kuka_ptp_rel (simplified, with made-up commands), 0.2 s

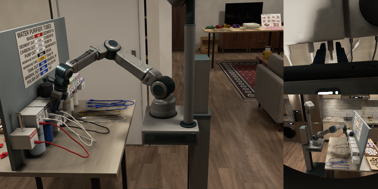R joints 25 56 79 95 -76 69 69, 631 190 198, 35 0 -94, -1 -100 0, 24. Torso joints 555. Base. Camera 21 1564 768, 10 -94 -33, -100 -9 -4

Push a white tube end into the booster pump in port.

PTP_REL {A1 0.08, A2 -0.11, A3 0.11, A4 0.02, A5 0.11, A6 0.06, A7 -0.05}
GRIP(22.7)
SET_base({forward -0.3, left 0.0, turn_left -0.01})
